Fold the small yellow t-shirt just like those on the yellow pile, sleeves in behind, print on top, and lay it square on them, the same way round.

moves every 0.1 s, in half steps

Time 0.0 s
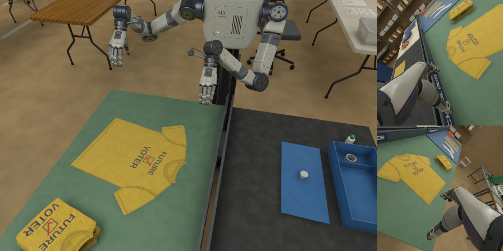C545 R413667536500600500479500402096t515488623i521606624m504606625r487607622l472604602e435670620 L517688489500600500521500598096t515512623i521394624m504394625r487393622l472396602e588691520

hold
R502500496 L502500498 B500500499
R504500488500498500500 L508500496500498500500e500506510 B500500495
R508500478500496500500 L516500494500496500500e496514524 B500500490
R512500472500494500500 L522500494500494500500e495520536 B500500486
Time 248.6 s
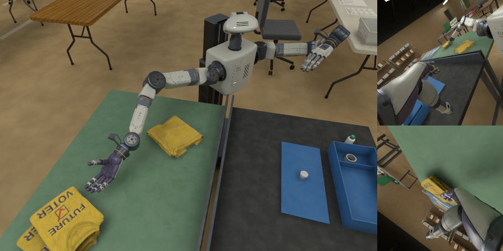C545 R400708384446458427475591466096t516488623i521606624m504606626r487607621l472605602e455680500 L652675528470592476572539557096t515512623i521396625m504393626r488393622l472395602e696693612

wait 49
R500502500
R500506500
R500508500
R500508500
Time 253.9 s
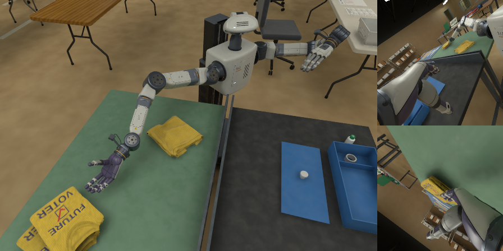C545 R400709384446458427475591466096t515488623i521606624m504606626r487607621l472605602e455680500 L652675528470592476572539557096t515512623i521396625m504393626r488393622l472395602e696693612

R500510500502500500500
R500510500
R500512498502498498500
R500512498
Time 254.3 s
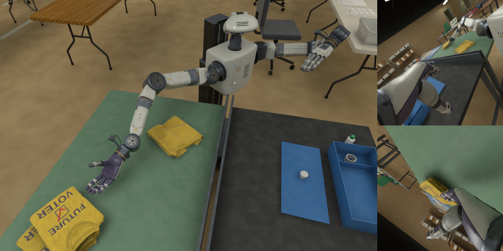C545 R400711384447459426475591467096t515488623i521606624m504606626r487607621l472605602e456681500 L652675528470592476572539557096t515512623i521396625m504393626r488393622l472395602e696693612

R498514500502500498500
R498516500
R498518498
R498518498502500498500
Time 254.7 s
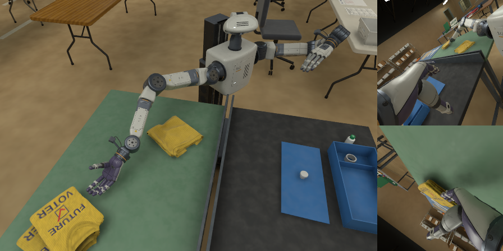C545 R400715384446460426476592467096t515488623i521606624m504606626r487607621l472605602e456682499 L652675528470592476572539557096t515512623i521396625m504393626r488393622l472395602e696693612

R498520498
R498522498504500498500
R498524496
R496522494502500498500
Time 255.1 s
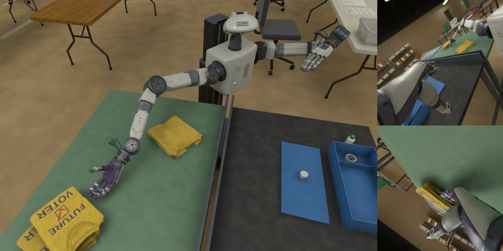C545 R400718384446462425477592469096t515488623i521606624m504606626r487607621l472605602e456684497 L652675528470592476572539557096t515512623i521396625m504393626r488393622l472395602e696693612

R494520492502500498500
R492518488502500498500
R488512482
R486508480
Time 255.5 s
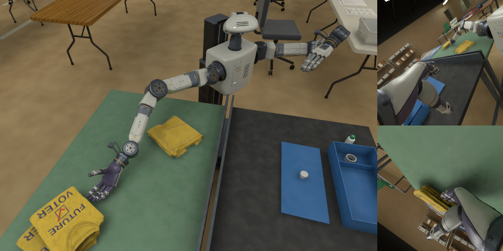C545 R398722381445463425479593470096t515488623i521606624m504606626r487607621l472605602e458688494 L652675528470592476572539557096t515512623i521396625m504393626r488393622l472395602e696693612

R486504480
R486504480m500501499
R488504480
R488504482
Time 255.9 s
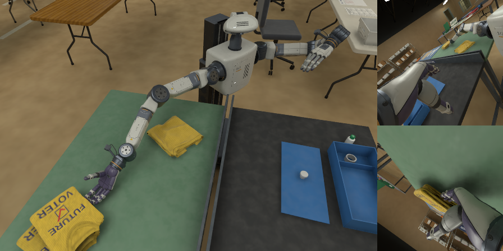C545 R395723377445463425479593470096t515488623i521606624m504605626r487607621l472605602e460694490 L653675528470592476572539557096t515512623i521396625m504393626r488393622l472395602e696693612

R490504482m500503499
R490504484
R490504486
R492504488m500503499
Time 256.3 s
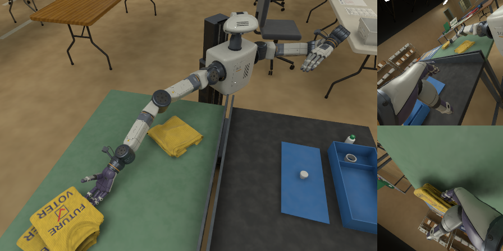C545 R393722375445464425479593470096t515488623i521606624m504605626r487607621l472605602e462700487 L653675528470592476572539557096t515512623i521396625m504393626r488393622l472395602e696693612

R492504488m501503499
R494506488
R494506490m501503499
R496506492
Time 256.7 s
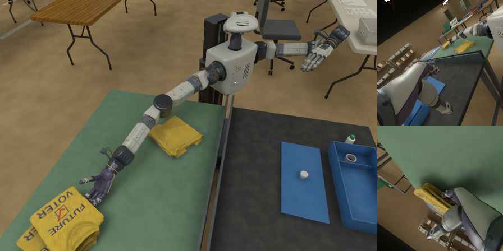C545 R392722373445464425479593470096t515488623i521606624m505606625r487607621l472605602e466705484 L653675528470592476572539557096t515512623i521396625m504393626r488393622l472395602e696693612

R496506492m500504498
hold
Rm499504499
Rm499504499
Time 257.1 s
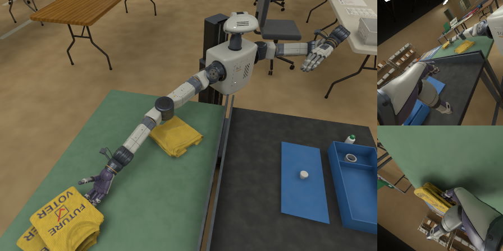C545 R391722372445464425479593470096t515488623i521606624m504607625r487607621l472605602e468707483 L653675528470592475572539557096t515512623i521396625m504393626r488393622l472395602e696693612

hold
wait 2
R500506498m499503499
R500502498
R500500496
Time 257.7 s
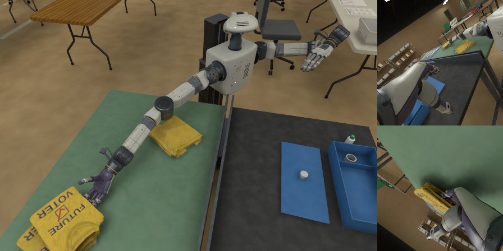C545 R391722373445464425479593470096t515488623i521606624m504607625r487607621l472605602e467706483 L653675528470592476572539557096t515512623i521396625m504393626r488393622l472395602e696693612

R500498496
R500496498
R500492500m500501500
R500492500m500499501
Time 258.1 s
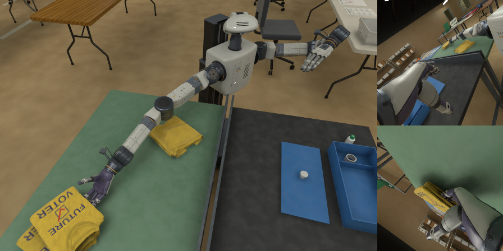C545 R391721372445464425479593470096t515488623i521606624m503609624r487607621l472605602e467706483 L652675528470592476572539557096t515512623i521396625m504393626r488393622l472395602e696693612

R500492502m501498501
R502492504m501497501
R506494510
R508498510m500499500
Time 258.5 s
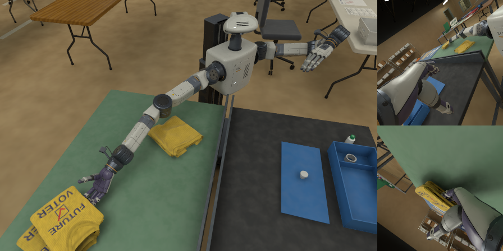C545 R392720373445463425479593470096t515488623i521606624m504607625r487607621l472605602e464703485 L652675528470592476572539557096t515512623i521396625m504393626r488393622l472395602e696693612

R508500510
R506500508
R504500508
R504500508
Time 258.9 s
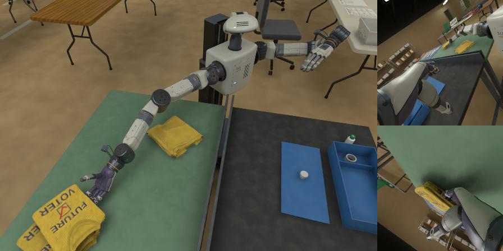C545 R393720375445463425478593470096t515488623i521606624m504607625r487607621l472605602e462698488 L652675528470592476572539557096t515512623i521396625m504393626r488393622l472395602e696693612

R504500506
R504500504
hold
hold
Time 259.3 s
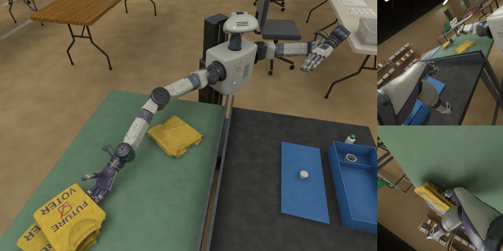C545 R394720376445463425479593470096t515488623i521606624m504607625r487607621l472605602e461696489 L652675528470592476572539557096t515512623i521396625m504393626r488393622l472395602e696693612

R500500502
hold
hold
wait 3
Ri500499500
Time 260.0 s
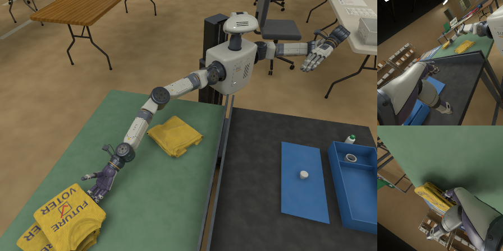C545 R394720376445463425479593470096t515488623i521606624m504607625r487607621l472605602e461696489 L652675528470592476572539557096t515512623i521396625m504393626r488393622l472395602e696693612

R500502500
R500504500
R502506500
R502504500
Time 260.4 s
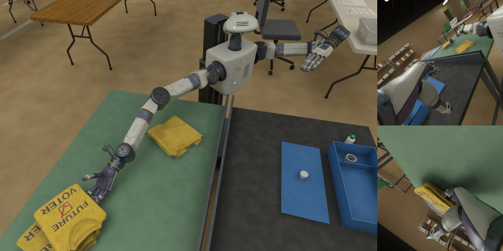C545 R394721376445463425479593470096t515488623i521606624m504607625r487607621l472605602e461696489 L652675528470592476572539557096t515512623i521396625m504393626r488393622l472395602e696693612

R500504500
R498506498
R498506496
R496504494
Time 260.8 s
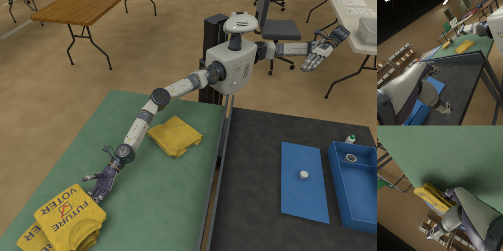C545 R394722376445463425479593470096t515488623i521605624m504607625r487607621l472605602e461697489 L652675528470592476572539557096t515512623i521396625m504393626r488393622l472395602e696693612

R494502492
R494500490
R492500490
R492500490
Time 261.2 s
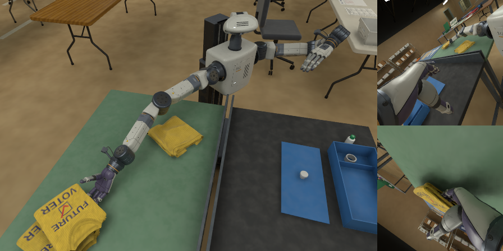C545 R393722374445463425479593470096t515488623i521605624m504607625r487607621l472605602e463702486 L652675528470592476572539557096t515512623i521396625m504393626r488393622l472395602e696693612

R494502492i500501500
R496502494
R496500496
Ri500499500
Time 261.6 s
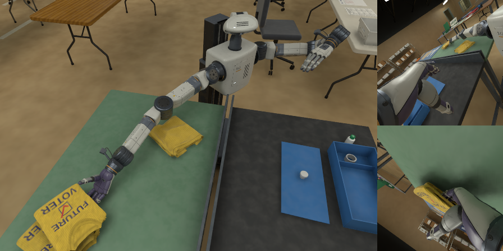C545 R391722372445463425479593470096t515488623i521607624m504606625r487607621l472605602e467706483 L652675528470592476572539557096t515512623i521396625m504393626r488393622l472395602e696693612

R498496498
R500496500
R500496500
R500494500
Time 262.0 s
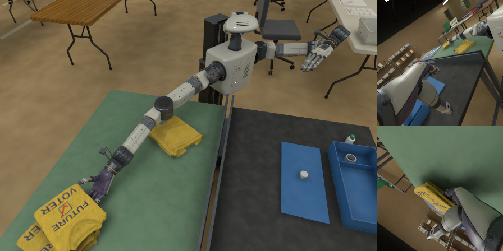C545 R391721372445463425478593470096t515488623i521605624m504606625r487607621l472605602e467706483 L652675528470592476572539557096t515512623i521396625m504393626r488393622l472395602e696693612

hold
hold
hold
Rt502511502r500496500
Rt503520503
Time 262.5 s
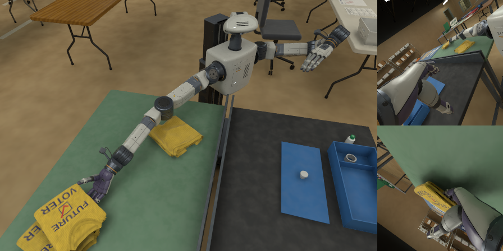C545 R391721372445463425479593470096t516493624i521606624m504606625r487605621l472605602e467706483 L652675528470592476572539557096t515512623i521396625m504393626r488393622l472395602e696693612

Rt503527504
Rt503526501
Rt503526499r500498501
Rt503526496r500497501
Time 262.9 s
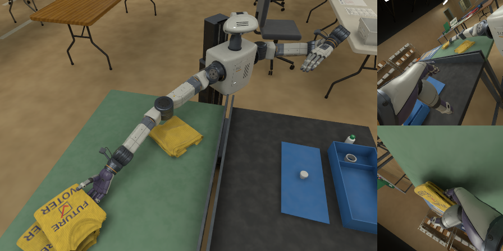C545 R391721372445463425479593470065t520526626i521606624m504606625r487603622l472605602e467706483 L652675528470592476572539557096t515512623i521396625m504393626r488393622l472395602e696693612

Rt503522496
Rt502519496r501497501
Rr501499500
Rr501500500
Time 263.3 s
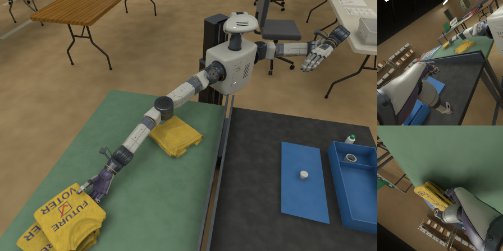C545 R391721372445463425479593470044t522547622i521606624m504606625r488601622l472605602e467706483 L652675528470592476572539557096t515512623i521396625m504393626r488393622l472395602e696693612

Rr500502499
Rr499503499
Rr498503499
Rr498501499
Rr500499500
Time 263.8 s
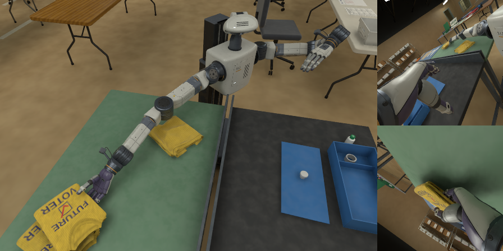C545 R391721372445463425479593470042t522548621i521606624m504606625r487605621l472605602e467706483 L652675528470592476572539557096t515512623i521396625m504393626r488393622l472395602e696693612

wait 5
Rr500499501
hold
hold
Rr501498500
hold
Rr501497500
hold
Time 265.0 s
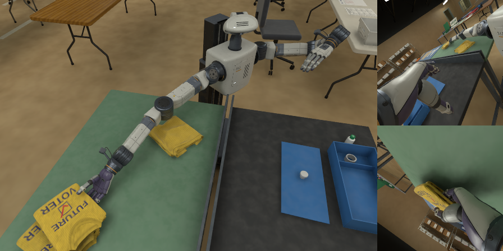C545 R391721372445463425479593470042t522548621i521606624m504606625r488602621l472605602e467706483 L652675528470592476572539557096t515512623i521396625m504393626r488393622l472395602e696693612

Rr500499500
Rr499500500
Rr498501501
Rr498502501
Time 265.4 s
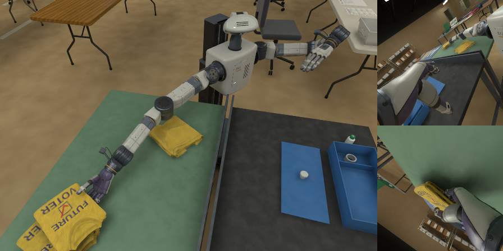C545 R391721372445463425479593470042t522548621i521606624m504606625r487603622l472605602e467706483 L652675528470592476572539557096t515512623i521396625m504393626r488393622l472395602e696693612

hold
hold
Rt501508495r501499500
Rt503519488
Rt503519488r501499499
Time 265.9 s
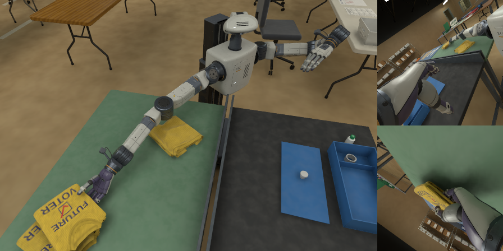C545 R391721372445463425479593470038t523552619i521606624m504606625r487604622l472605602e467706483 L652675528470592476572539557096t515512623i521396625m504393626r488393622l472395602e696693612

Rt503515489r502499499
Rt502510490r502499499
Rt501511488r502497500
Rr501496500
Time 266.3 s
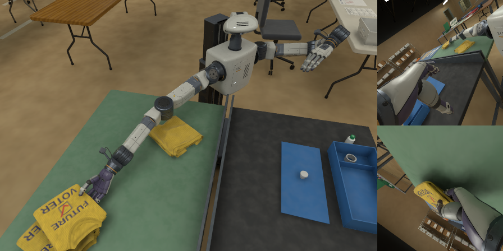C545 R391721372445463425479593470023t527568608i521607623m504607625r489604621l472605602e467706483 L652675528470592476572539557096t515512623i521396625m504393626r488393622l472395602e696693612

Rt496506496r499495501
Rt492501500r498495502
Rt491494504r497495503
Rt493494504
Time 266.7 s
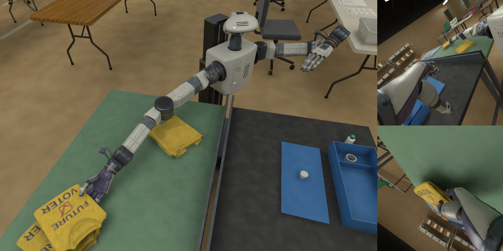C545 R391721372445463425478593470023t523568608i521607624m504607625r487603621l472605602e467706483 L652675528470592476572539557096t515512623i521396625m504393626r488393622l472395602e696693612

Rt506495503r502501500
Rt507491505r504503498
Rt507491505r505504497
Rt503498502r504504497
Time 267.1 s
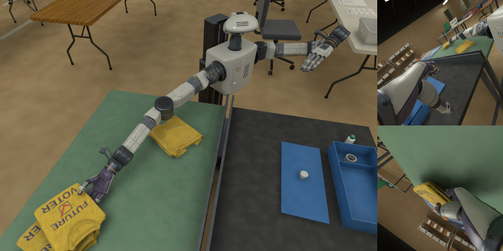C545 R391721372445463425479593470034t526557614i521606624m504607625r489604621l472605602e467706483 L652675528470592476572539557096t515512623i521396625m504393626r488393622l472395602e696693612

Rt500504499r501501499
Rt498506499r498498501
Rt499505498r497497502
Rt505506495
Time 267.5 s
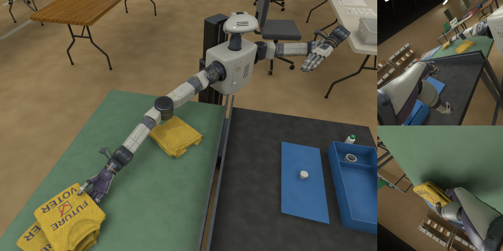C545 R391721372445463425479593470029t526562614i521606624m504607625r489604621l472605602e467706483 L652675528470592476572539557096t515512623i521396625m504393626r488393622l472395602e696693612

R500496500t508506494
R500490500t502504497r499498501
R500486502t496498502r498497501
R502484502t494493504
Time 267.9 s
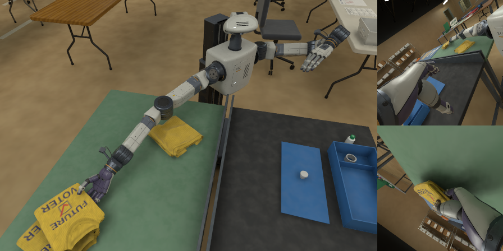C545 R391720372445464425479593470026t530565611i521606624m504607625r487603622l472605602e466705483 L652675528470592476572539557096t515512623i521396625m504393626r488393622l472395602e696693612

R500484502t497492504r498497501
R502486502t499492504r500497501
R502486504t499497502r502498500
R502484504502500500500t499502500r503500500
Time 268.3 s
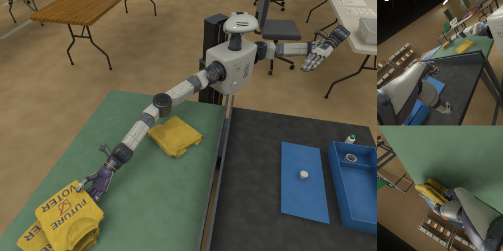C545 R392717373445463425478593470035t527556616i521606624m504607625r486601622l471605602e464702485 L652676528470592476572539557096t515512623i521396625m504393626r488393622l472395602e696693612

R504484506504500500500t499503500r504501499
R506484506504500502500t499503500r503503499
R508484508504500502500t500502499r502503498
R512484512504500502500t506505495r499502499
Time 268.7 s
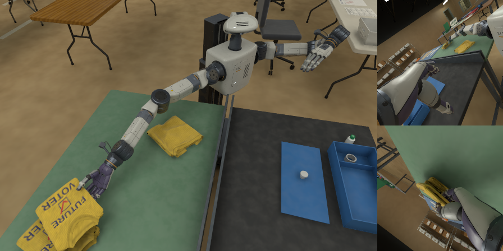C545 R393713374446465424478594473031t526560616i521606624m504607625r490604621l472605602e462698488 L652675528470592476572539557096t515512623i521396625m504393626r488393622l472395602e696693612

R512484516506498502500t508507493r498500500
R512486518506498502500t502505496r497499501
R510488520506500502500t496499501e490454520
R508492522504500502500t494493504r499499501
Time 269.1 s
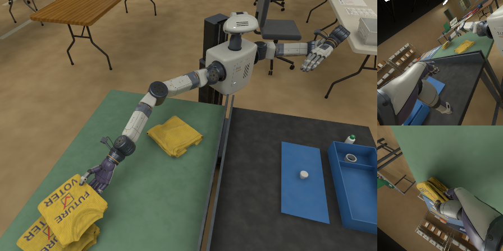C545 R395711377446467422477594477028t530564612i521607623m504607625r488604621l471605602e459689493 L652675528470592476572539557096t515512623i521396625m504393626r488393622l472395602e696693612

R506492524t496492504
R504492526500498500500t498492504
R504494530500496500500t499499501
R506494530t500503500
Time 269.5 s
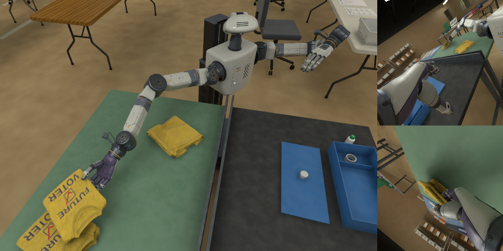C545 R396710383448468421476594477036t526555616i521607624m504607625r487603622l471605602e456681498 L652675528470592476572539557096t515512623i521396625m504393626r488393622l472395602e696693611

R508494532500498500500t500504499
R509494534500498500500t502504499
R507496538t507506495
R507496540500498500500t507508492
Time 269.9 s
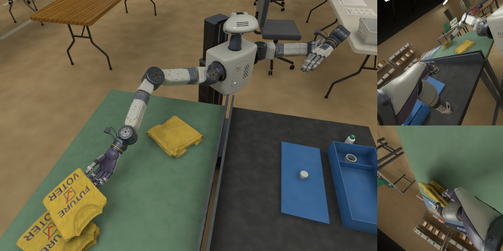C545 R398709390449468420477594477030t529562615i521607624m504607625r487603622l472605602e453676506 L652675528470592476572539557096t515512623i521396625m504393626r488393622l472395602e696693611

R507496540t505507492
R509496538500496500500t498503497
R509496538t494501499
R507496540t494500501
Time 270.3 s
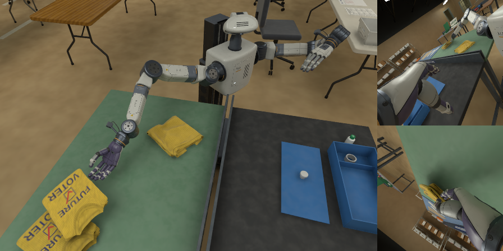C545 R400708398450468419477594476023t531568608i521606624m504607625r487603622l471605602e450672515 L652675528470592476572539557096t515512623i521396625m504393626r488393622l472395602e696693611

R507496540500498500500
R509498540t498499501
R507498538500498500500t498498502
R507498536500498500500t499497502
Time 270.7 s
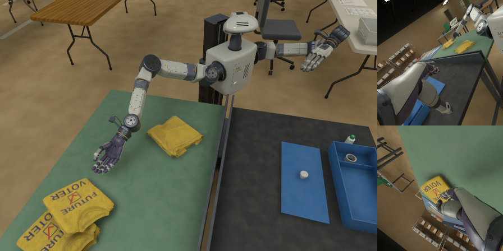C545 R401707406451468419478594476024t527567609i521606624m504607625r487603622l472604602e448670523 L652675528470592476572539557096t515512623i521396625m504393626r488393622l472395602e696693612

R507498534t499497502
R507500534t500498502
R504500532500498500500t501499501
R504500530
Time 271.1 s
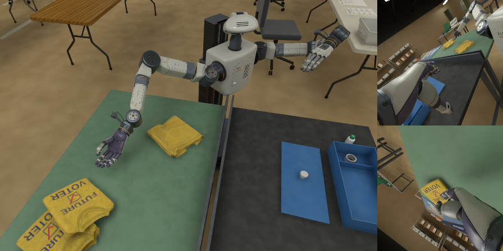C545 R403707413452468418478595476027t526564612i521606624m504607625r487603622l472605602e447668530 L653675528470592476572539557096t515512623i521396625m504393626r488393622l472395602e696693612

R504498526t500499501
R504500524t500500501
R504500522
R504500520500498500500t500500501
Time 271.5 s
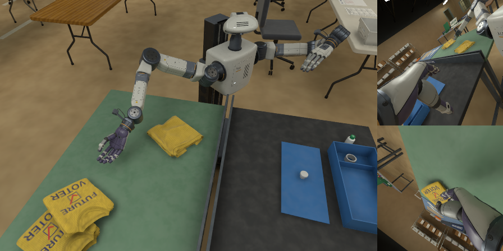C545 R403707418453468418478595476027t527564612i521606624m504607625r487603622l472605602e447667535 L652675528470592476572539557096t515512623i521396625m504393626r488393622l472395602e696693611

R502498520t499499501
R502500518
R502500516
R502500514t501500500e494510520
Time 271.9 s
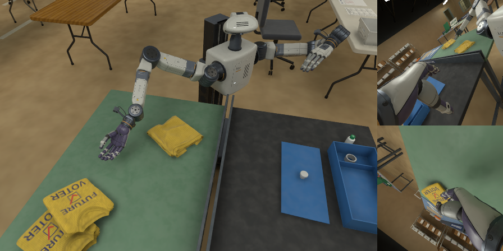C545 R404707422453468418478594476028t526563613i521606624m504607625r487603622l472605602e447667539 L652675528470592476572539557096t515512623i521396625m504393626r488393622l472395602e696693611

R502500512e496506516
hold
Rt499501499
Rt499501499
